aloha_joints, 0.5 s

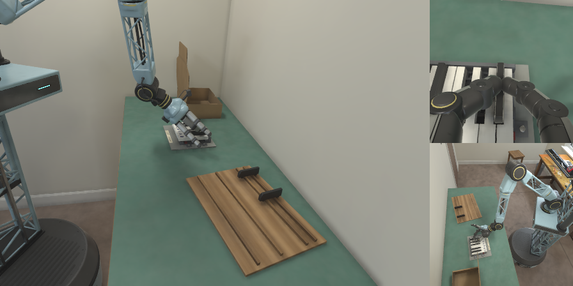R joints -18 50 21 123 18 -44 66, 661 411 77, 67 37 -65, 48 -88 0, 0, tips 0 -11 176, 30 123 158, 0 8 178, -30 123 159. Torso joints 580. Base. Camera 879 -593 555, -12 87 -47, 98 18 10
[-0.319, 0.881, 0.367, 2.141, 0.322, -0.771, 1.155, 0.00, 0.000, -0.011, 0.176, 0.030, 0.123, 0.158, 0.000, 0.008, 0.178, -0.030, 0.123, 0.159, 0.580, 0.000, 0.000, 0.000]

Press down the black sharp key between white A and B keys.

[-0.320, 0.914, 0.364, 2.121, 0.311, -0.783, 1.155, 0.00, 0.000, 0.015, 0.161, 0.030, 0.107, 0.169, 0.000, -0.029, 0.154, -0.030, 0.110, 0.169, 0.580, 0.000, 0.000, 0.000]
